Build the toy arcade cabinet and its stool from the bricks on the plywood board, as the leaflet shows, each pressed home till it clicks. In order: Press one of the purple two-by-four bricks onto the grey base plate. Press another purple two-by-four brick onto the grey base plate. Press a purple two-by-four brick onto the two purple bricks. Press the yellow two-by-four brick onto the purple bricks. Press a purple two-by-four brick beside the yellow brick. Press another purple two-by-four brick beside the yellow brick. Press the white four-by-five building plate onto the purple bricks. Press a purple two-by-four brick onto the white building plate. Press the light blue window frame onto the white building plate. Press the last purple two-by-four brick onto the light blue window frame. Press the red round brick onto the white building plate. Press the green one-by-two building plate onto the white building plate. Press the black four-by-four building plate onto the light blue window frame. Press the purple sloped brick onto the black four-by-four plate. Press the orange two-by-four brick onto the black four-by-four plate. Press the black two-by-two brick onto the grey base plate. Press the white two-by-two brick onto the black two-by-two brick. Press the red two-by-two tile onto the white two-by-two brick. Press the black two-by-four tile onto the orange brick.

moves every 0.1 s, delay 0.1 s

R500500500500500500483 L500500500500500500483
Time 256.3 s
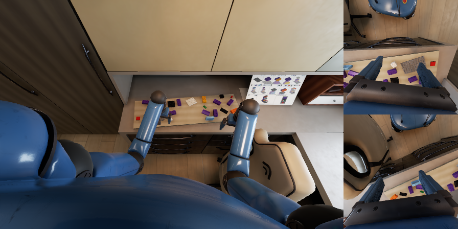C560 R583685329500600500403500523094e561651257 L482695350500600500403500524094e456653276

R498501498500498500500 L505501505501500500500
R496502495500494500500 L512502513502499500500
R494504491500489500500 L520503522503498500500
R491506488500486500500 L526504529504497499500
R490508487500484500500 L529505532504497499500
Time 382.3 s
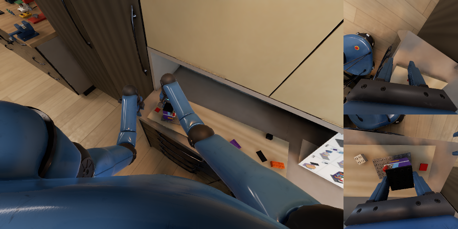C560 R494683368500600500404500529063e526623296 L446699369504600508524492597041e447651287

hold
R503512498498500498500
R501502500499500499510
R500500500
R500499500
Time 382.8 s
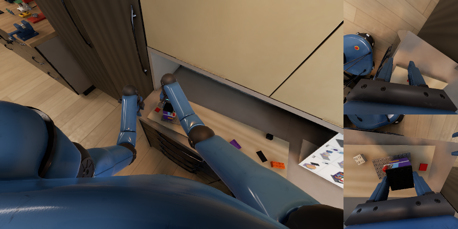C560 R494683367499600500404499529063e526624293 L446699369504600507524492597041e447651285

hold
hold
hold
R500499500
R500494500
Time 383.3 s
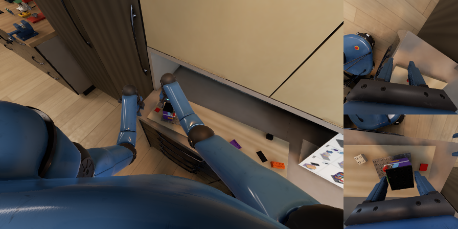C560 R494683367500600500404500529073e526624294 L446699369504600507524492597041e447651285

R500490500
R496490501
R493493501
hold
R498500500
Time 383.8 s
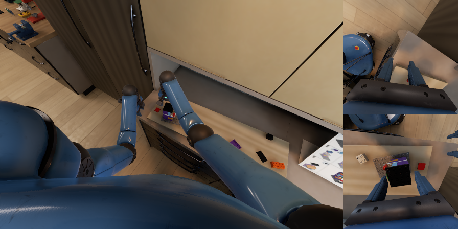C560 R492679367500600500404500529073e525623294 L446699369504600507524492597041e447651285

R500500500500500500461
hold
hold
hold
hold
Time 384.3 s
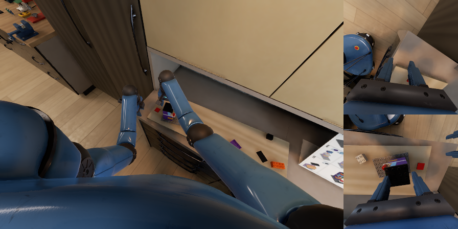C560 R492679367500600500404500529044e524622294 L446699369504600507524492597041e447651285

hold
R500501500
R500503500
R500505499
R501508498
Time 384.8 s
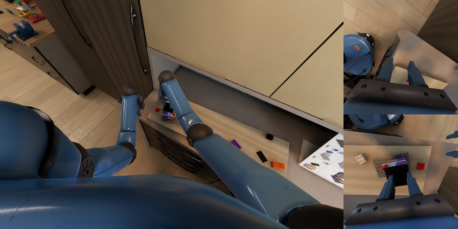C560 R492680367500600500404500529034e524622294 L446699369504600507524492597041e447651285

R502512498499500500500
R503520496498500499500
R504527495497500498500
R504528495
hold
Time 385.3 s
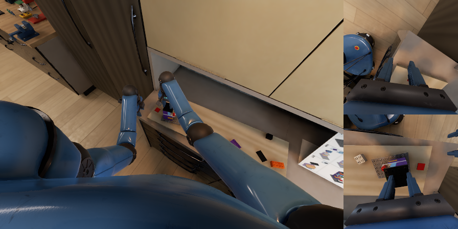C560 R492681369500600500404500529034e524621298 L446699370504600508524492597041e447651287

hold
hold
hold
R502514497499500500500
R501500499500500500540
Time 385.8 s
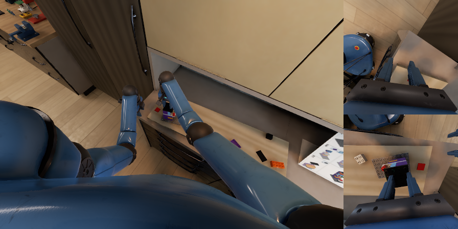C560 R492680369500600500404500529034e524622296 L446699369504600508524492597041e447651286

R505488497500501500540
R511479494500502500540
R525486486500505500540
R539500479500508500529
R545509477500509500500
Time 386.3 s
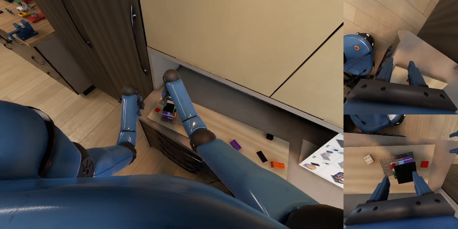C560 R500675363500600500406500534069e528627291 L446699369504600507524492597041e447651285

R546512478500509500500
R545512478499510500500
R544511477499510500500
R544511477500509499500
R545511477500509499500
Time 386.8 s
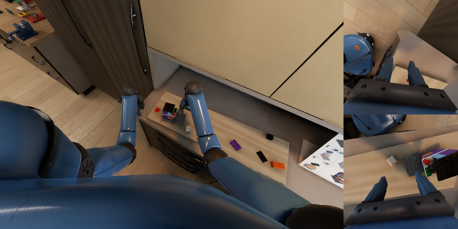C560 R527682349500600500415500552077e544644274 L446699369504600507524492597041e447651285

R545511477500509500500
R545512477500509500500
R544512478499509499500
R544511478499509499500
R544510477500509500500
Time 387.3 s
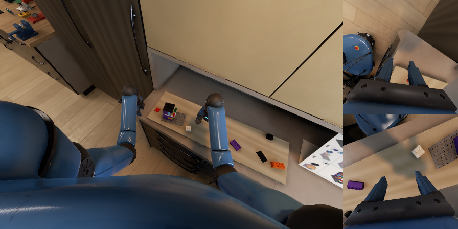C560 R552688337500600500425500566077e553651260 L446699369504600507524492597041e447651285

R545511477500509500500
R545511478500509499500
R544511478500509499500
R544511477500509500500
R544511477500509500500
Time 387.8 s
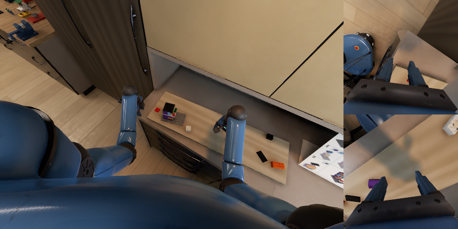C560 R574693326499600500436499577077e557653250 L446699369504600507524492597041e447651285

R544511478499508499500
R542512479499507499500
R533514483500507499500
R523515488500506499500
R512509494
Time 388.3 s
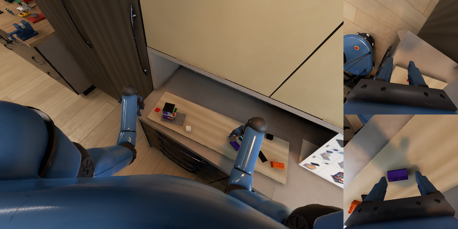C560 R596701314500600500449500586077e560654244 L446699369504600507524492597041e447651285

hold
hold
hold
R500507501500501500500
R500515501
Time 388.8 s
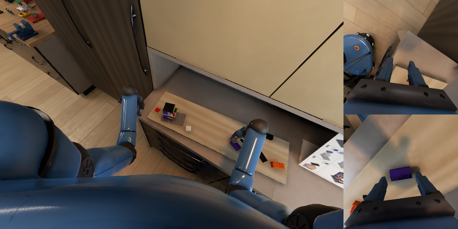C560 R597703314500600500450500587077e560654244 L446699369504600507524492597041e447651285

R500516501
R500513500
R500507500
hold
hold
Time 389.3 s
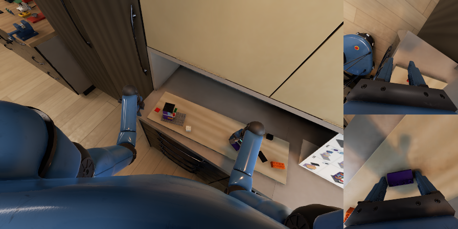C560 R597708314500600500450500587077e560654243 L446699369504600507524492597041e447651285

R500500499500500500475
hold
hold
hold
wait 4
R493489504500502500500
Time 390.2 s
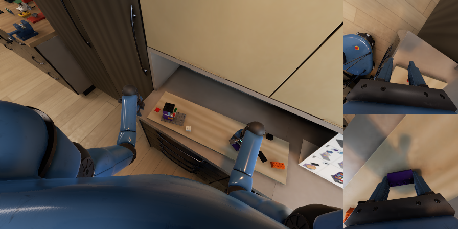C560 R597709314500600500450500587062e560654243 L446699369504600507524492597041e447651285

R484479508500504500500
R472478514500506500500
R462480519500508500500
R458481522500510500500
R457481522500510501500
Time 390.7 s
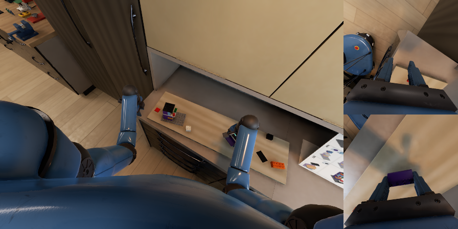C560 R583699321501600500460501592062e558654247 L446699369504600507524492597041e447651285

R457481521500510501500
R457481522501510501500
R456482522501509501500
R456483522500509501500
R456484522500510500500
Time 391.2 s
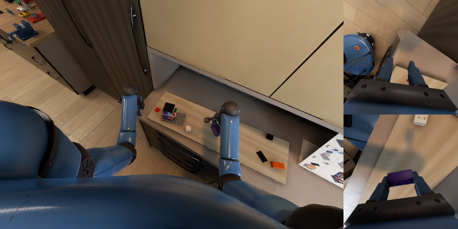C560 R559689333500600500478500597062e554651258 L446699369504600507524492597041e447651285

R455485522500510500500
R455486522500510501500
R456487522500510501500
R456488522500510500500
R455489523501509500500
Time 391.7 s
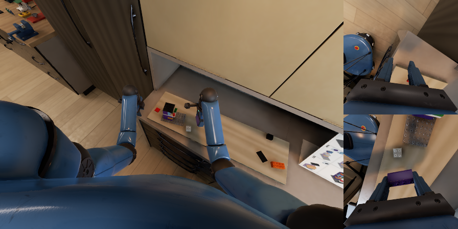C560 R535681345500600499497501600062e545645272 L446699369504600507524492597041e447651285

R454490523501509501500
R454491523500510501500
R455492522500510500500
R454492522501510500500
R455493523501509501500
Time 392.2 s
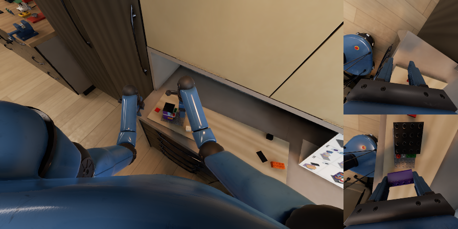C560 R510676358501600499515501599062e533634286 L446699369504600507524492597041e447651285

R457494522500508501500
R466500517500507501500
R476505511501506500500
R489505506
R497501502
